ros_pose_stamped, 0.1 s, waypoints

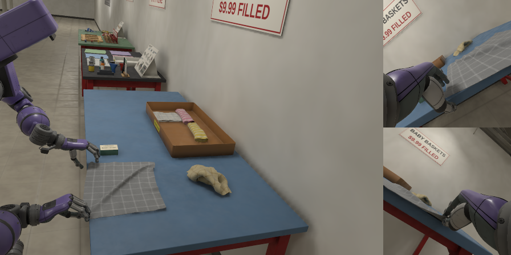R 386 -144 13, 82 0 -57, 57 1 82, 0, tips 16 41 123, 22 53 125, 4 49 124, -13 47 122. L 404 196 15, 44 0 -90, -90 -1 -44, 53, tips 15 -13 124, 21 -81 125, 4 -81 125, -13 -82 122. Base. Camera 373 -1010 694, 34 86 -37, 94 -32 12
right_pose: {position: {x: 0.3860, y: -0.1439, z: 0.0127}, orientation: {x: 0.625, y: 0.629, z: 0.327, w: 0.327}}
right_gripper: {position: 0.0000}
right_thumb: {thumb_x: 0.0156, thumb_y: 0.0412, thumb_z: 0.1234}
right_index: {index_x: 0.0216, index_y: 0.0533, index_z: 0.1251}
right_middle: {middle_x: 0.0036, middle_y: 0.0491, middle_z: 0.1242}
right_ring: {ring_x: -0.0127, ring_y: 0.0466, ring_z: 0.1218}
left_pose: {position: {x: 0.4042, y: 0.1957, z: 0.0155}, orientation: {x: -0.691, y: 0.687, z: -0.159, w: 0.158}}
left_gripper: {position: 0.0532}
left_thumb: {thumb_x: 0.0148, thumb_y: -0.0128, thumb_z: 0.1242}
left_index: {index_x: 0.0214, index_y: -0.0810, index_z: 0.1255}
left_middle: {middle_x: 0.0039, middle_y: -0.0810, middle_z: 0.1250}
left_ring: {ring_x: -0.0128, ring_y: -0.0817, ring_z: 0.1219}
base: {forward: 0.0000, left: 0.0000, turn_left: 0.000}

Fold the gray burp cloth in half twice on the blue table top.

right_pose: {position: {x: 0.3861, y: -0.1439, z: 0.0127}, orientation: {x: 0.627, y: 0.630, z: 0.324, w: 0.324}}
right_thumb: {thumb_x: 0.0172, thumb_y: 0.0560, thumb_z: 0.1172}
right_index: {index_x: 0.0200, index_y: 0.0446, index_z: 0.1211}
right_middle: {middle_x: 0.0041, middle_y: 0.0461, middle_z: 0.1227}
right_ring: {ring_x: -0.0127, ring_y: 0.0474, ring_z: 0.1212}
left_pose: {position: {x: 0.3995, y: 0.1963, z: 0.0023}, orientation: {x: -0.663, y: 0.658, z: -0.254, w: 0.253}}
left_gripper: {position: 0.0531}
left_thumb: {thumb_x: 0.0150, thumb_y: -0.0136, thumb_z: 0.1242}
left_index: {index_x: 0.0214, index_y: -0.0812, index_z: 0.1255}
left_middle: {middle_x: 0.0039, middle_y: -0.0805, middle_z: 0.1250}
left_ring: {ring_x: -0.0128, ring_y: -0.0819, ring_z: 0.1220}
base: {forward: -0.0006, left: 0.0001, turn_left: 0.000}
